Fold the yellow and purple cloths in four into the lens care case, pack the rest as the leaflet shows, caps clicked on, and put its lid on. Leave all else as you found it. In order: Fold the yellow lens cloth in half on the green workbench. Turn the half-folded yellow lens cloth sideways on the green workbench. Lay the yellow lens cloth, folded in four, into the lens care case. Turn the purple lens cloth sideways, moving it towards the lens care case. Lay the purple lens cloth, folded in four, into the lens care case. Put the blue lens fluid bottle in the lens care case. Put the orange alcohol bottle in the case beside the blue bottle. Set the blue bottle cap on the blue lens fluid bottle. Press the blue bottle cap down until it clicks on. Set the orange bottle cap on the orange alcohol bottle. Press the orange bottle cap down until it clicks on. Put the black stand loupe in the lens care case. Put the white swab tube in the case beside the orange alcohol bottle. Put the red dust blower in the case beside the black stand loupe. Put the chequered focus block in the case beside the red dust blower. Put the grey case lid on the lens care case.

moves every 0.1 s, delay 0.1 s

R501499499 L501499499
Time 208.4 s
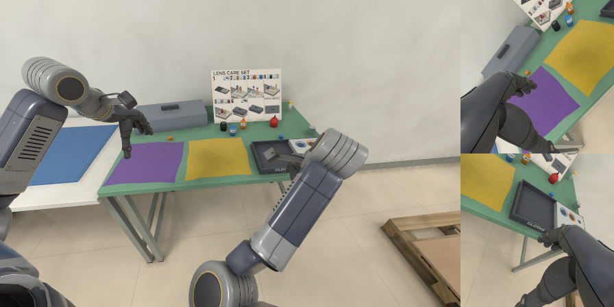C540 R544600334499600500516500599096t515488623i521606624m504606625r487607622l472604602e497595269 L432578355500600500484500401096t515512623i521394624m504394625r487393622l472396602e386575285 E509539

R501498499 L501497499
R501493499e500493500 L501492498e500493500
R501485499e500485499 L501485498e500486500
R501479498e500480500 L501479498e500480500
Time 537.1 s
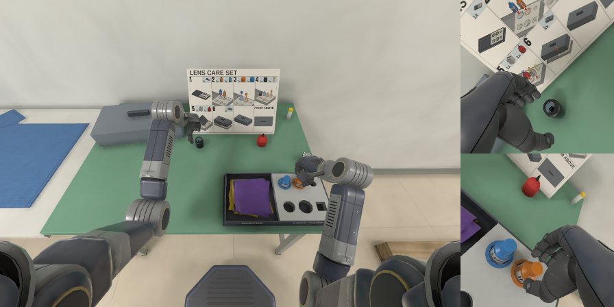C553 R566647333500600500486500599037t515521625i521573626m504573626r488569621l472571610e553635245 L461639382500600500479500402060t514490625i521416626m504416626r488415622l472413609e446619286 E500552

hold
hold
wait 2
R500495499
R499490499
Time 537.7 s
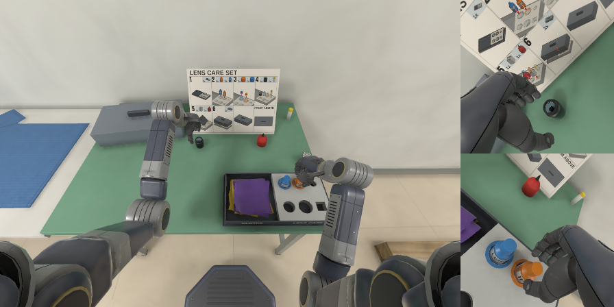C553 R566646333500600500486500599038t515520625i521573626m504573626r488573621l473575609e553635245 L461639382500600500479500402060t514490625i521416626m504416626r488415622l472413609e446619286 E500552

R499487499
R497488499500500501500
R492493499
R486497499
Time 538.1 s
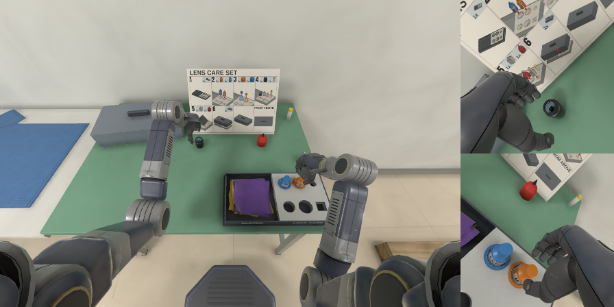C553 R566642333500600500486500599038t515520625i521573626m504573626r488573621l473575609e554634247 L461639382500600500479500402060t514490625i521416626m504416626r488415622l472413609e446619286 E500552

R480499499
R477499500
R479499500
R482501499
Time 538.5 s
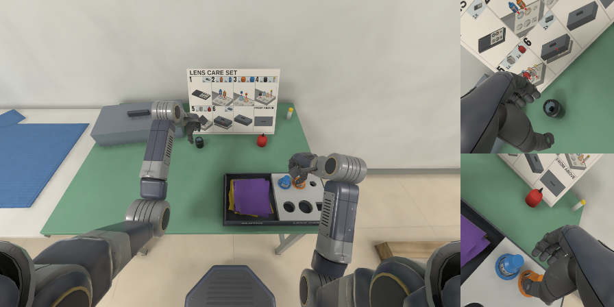C553 R558641333500600500487500599038t515520625i521573626m504573626r488573621l473575609e553635246 L461639382500600500479500402060t514490625i521416626m504416626r488415622l472413609e446619286 E500552

R488505499
R494509499
R498511499
R499511499
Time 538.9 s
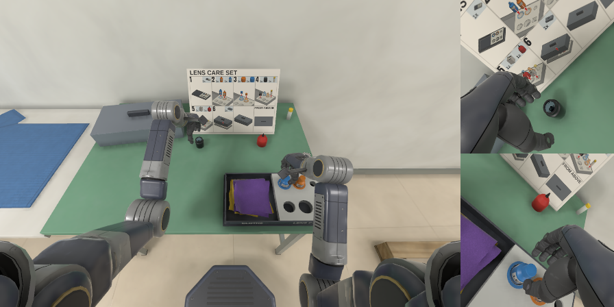C553 R552644333500600500487500599038t515520625i521573626m504574626r488573621l473575609e553635244 L461639382500600500479500402060t514490625i521416626m504416626r488415622l472413609e446619286 E500552

R499506499
hold
hold
hold
hold
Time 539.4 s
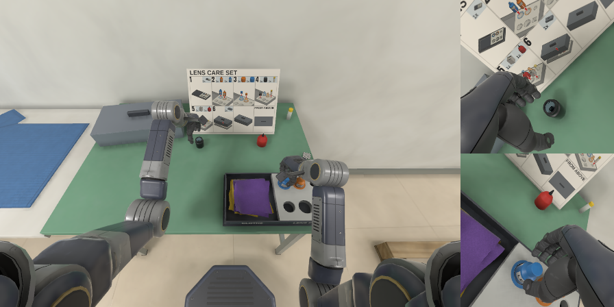C553 R552647333499600500487500599038t515520625i521573626m504573626r488573621l473575609e552635242 L461639382500600500479500402060t514490625i521416626m504416626r488415622l472413609e446619286 E500552

hold
R501499499
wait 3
Rt500506500i500493500m500494500r500495500l500496500
hold
Rt500506500i500493500m500494500l500496500
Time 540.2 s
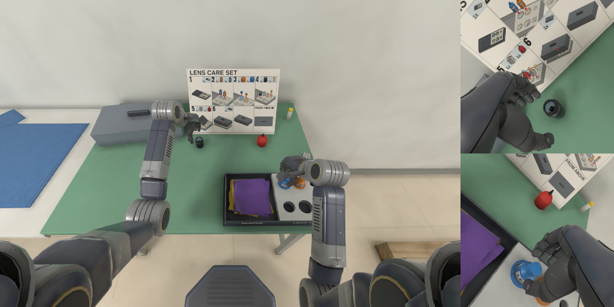C553 R552646333499600500487500599036t515521625i521572626m504572626r488572621l473575609e552635242 L461639382500600500479500402060t514490625i521416626m504416626r488415622l472413609e446619286 E500552

Rt500505500i500493500m500494500r500495500l500496500
Rt500505500i500493500m500494500l500495500
Rt500505500i500493500m500494500r500495500l500495500
Rt500505499i500492499m500494499r500495500l500495500
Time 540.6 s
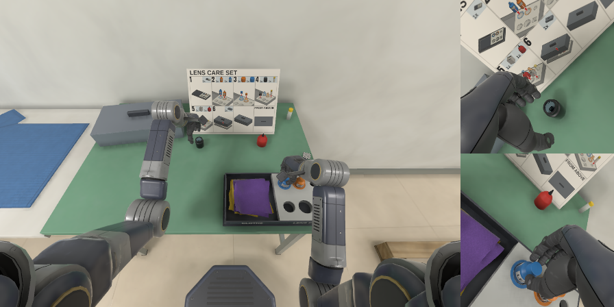C553 R552646333499600500487500599018t515529625i521562626m504563626r488565621l473568609e552635242 L461639382500600500479500402060t514490625i521416626m504416626r488415622l472413609e446619286 E500552

Rt500500499i500498499m500494499r500495500l500494500
Rt500503499i499496499m500499499r500493500l500492500
Rt501509498i499495498m500499499r500492500l500491500
Rt501514497i499493498
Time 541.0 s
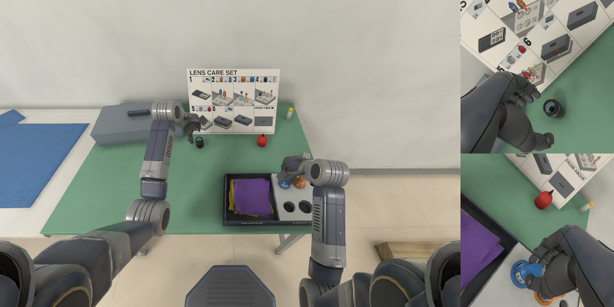C553 R552646333499600500487500599017t515528625i521559626m504560625r488558622l472560610e552635242 L461639382500600500479500402060t514490625i521416626m504416626r488415622l472413609e446619286 E500552

Rt502515496i500492497m500497499r500496500
hold
Rt502512497
hold
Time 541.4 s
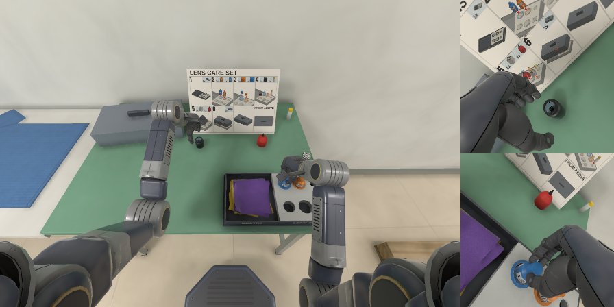C553 R552646333499600500487500599014t515531624i522559626m504561626r488553622l472555609e552635242 L461639382500600500479500402060t514490625i521416626m504416626r488415622l472413609e446619286 E500552

hold
R500499499
R500498499
R500497499
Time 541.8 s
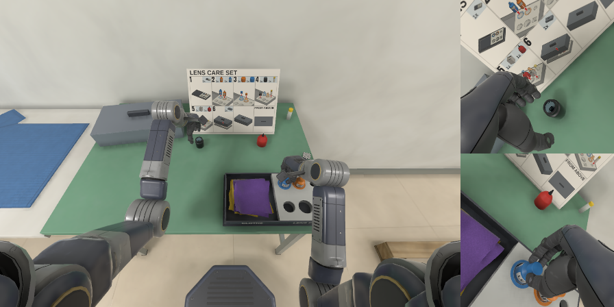C553 R552646333499600500487500599014t515531624i522559626m504561626r488553622l472555609e552635242 L461639382500600500479500402060t514490625i521416626m504416626r488415622l472413609e446619286 E500552

R500497499
R500497499
hold
R500498499
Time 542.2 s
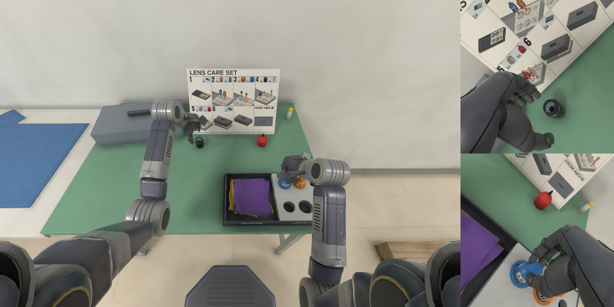C553 R552646333499600500487500599014t515531624i522559626m504561626r488553622l472555609e552635242 L461639382500600500479500402060t514490625i521416626m504416626r488415622l472413609e446619286 E500552

hold
hold
hold
R500501499
R500502499
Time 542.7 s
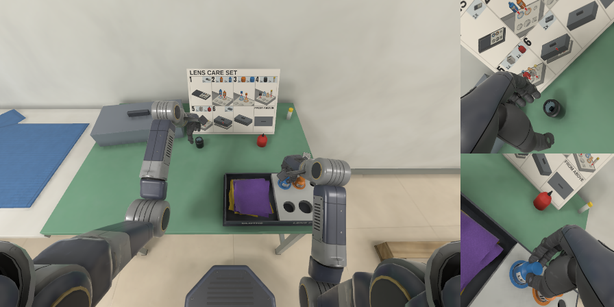C553 R552645333499600500487500599014t515531624i522559626m504561626r488553622l472555609e552635243 L461639382500600500479500402060t514490625i521416626m504416626r488415622l472413609e446619286 E500552

R500502499
R500502499
hold
hold
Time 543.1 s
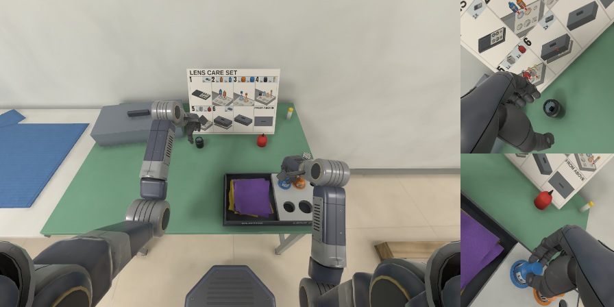C553 R552646333499600500487500599014t515531624i522559626m504561626r488553622l472555609e552635242 L461639382500600500479500402060t514490625i521416626m504416626r488415622l472413609e446619286 E500552

hold
Rt501506499i499496499m500498499
Rt501500500i500499500m500499500
Rt500499500i500502500m500502500r500502500l500502500
Rt500498500i500503500m500503500r500503500l500503500
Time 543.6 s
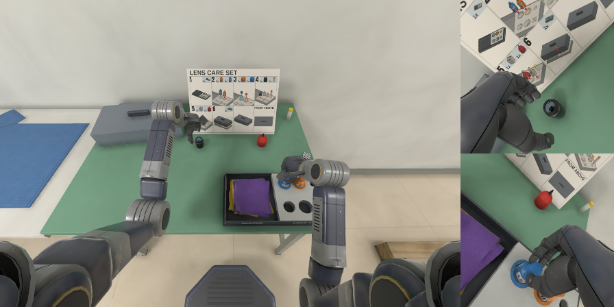C553 R552646333499600500487500599016t515529625i522560626m504561626r488553622l472555609e552635242 L461639382500600500479500402060t514490625i521416626m504416626r488415622l472413609e446619286 E500552

Rt500497500i500504500m500505500r500505500l500505500
Rt500493500i500509500m500508500r500508500l500509500
Rt500491500i500511500m500510500r500512500l500515500
Rt500494500l500511500
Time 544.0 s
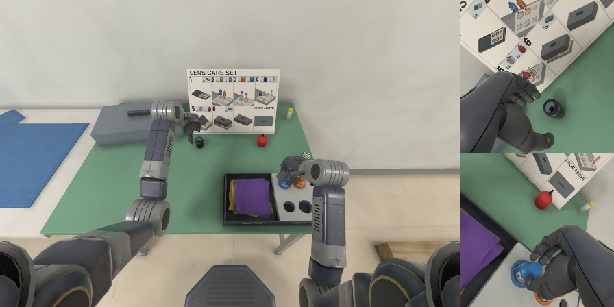C553 R552646333499600500487500599031t515523625i522569626m504569626r488562622l472565610e552635242 L461639382500600500479500402060t514490625i521416626m504416626r488415622l472413609e446619286 E500552

Rr500510500l501510500
Rr500508500l500505500
hold
hold
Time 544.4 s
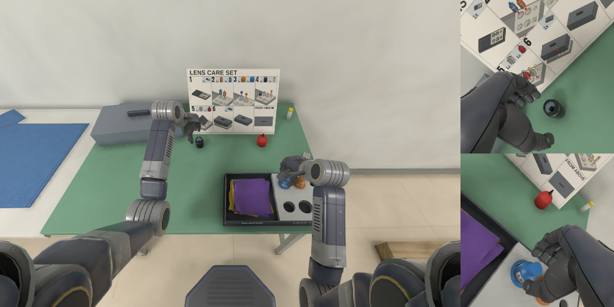C553 R552646333499600500487500599039t515520625i522573626m503574626r488572622l473575610e552635242 L461639382500600500479500402060t514490625i521416626m504416626r488415622l472413609e446619286 E500552

hold
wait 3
R499491499l500501500 L502506506
R500481499r500501500 L503512512i500499500m500501500r500501500
R501477500500501499500 L503515514t501496500i500501500m500502500
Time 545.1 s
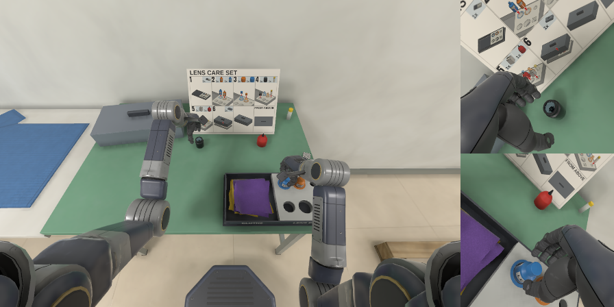C553 R552645333499600500487500599039t515520625i522573626m503574626r488574622l472575610e552635243 L462640383500600500479500402060t514490625i521416626m504416626r488415622l472413609e446619287 E500552

R504478500500502500500 L503516512t501500500m500501500
R515481502500504500500 L502513508t501497500m500501500
R528484505500506500500 L500509504t500501500m500500499
R539488507500507500500 L500507501
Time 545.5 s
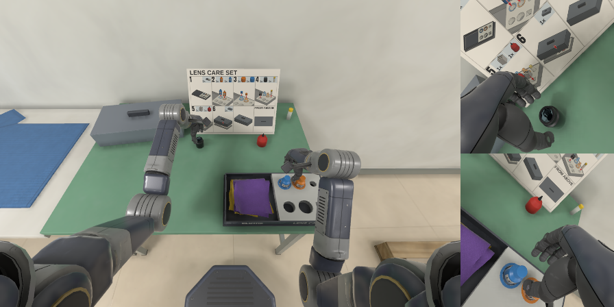C553 R557635334500600500491500600039t515520625i522573626m503574626r487575622l472576610e555634252 L463647389500600500479500402057t515488625i521417626m504417626r488416622l472413609e447616289 E500552

R545491509500507500500 L500506500500500501500
R545493509500506500500e514494519 L500506500
R541493509500505499500 L500506500
R539493509500505499500 L499506499
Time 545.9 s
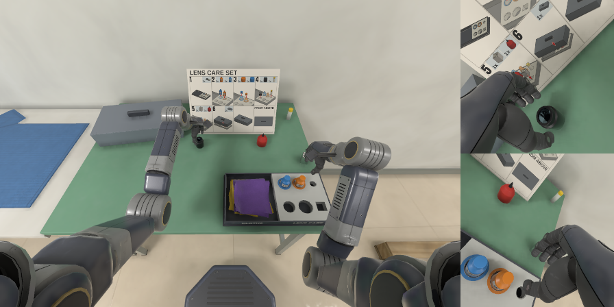C553 R576631338500600500501500600039t515520625i522573626m503574626r487575622l472576610e560631260 L463651389499600500479499402057t515489625i521417626m504417625r488416622l472413609e446617289 E500552

R537494509501505500500 L499506498
R537494509501505500500 L499505499
R538495509500505499500 L500505499
R538495509500504499500 L500505499
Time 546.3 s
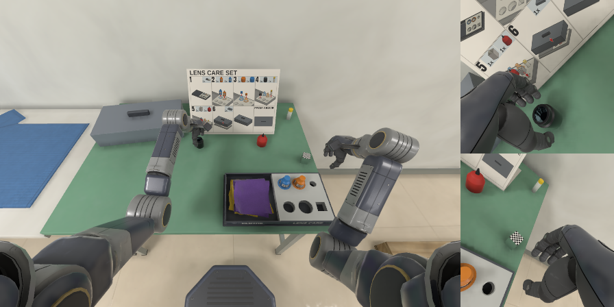C553 R591629342500600500508500600039t515520625i522573626m503574626r487575622l472576610e564629266 L463653389499600500479499402057t515489625i521417626m504417625r488416622l472413609e446617289 E500552

R537496510500504500500 L500505499
R535497510500505500500 L499504499
R531497509501504499500 L499503498
R524498507501503499500 L499502498
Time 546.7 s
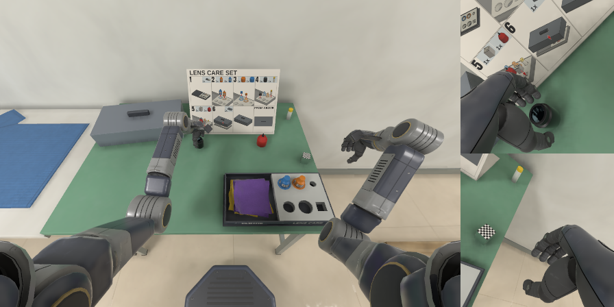C553 R608628347500600499515501599039t515520625i522573626m503574626r487575622l472576610e571624273 L463656389499600500479500402057t515489625i521417626m504417625r488416622l472413609e446617288 E500552

R518499504 L499501499
R509499502500501500500 L499501499
R502499500500501500500
hold
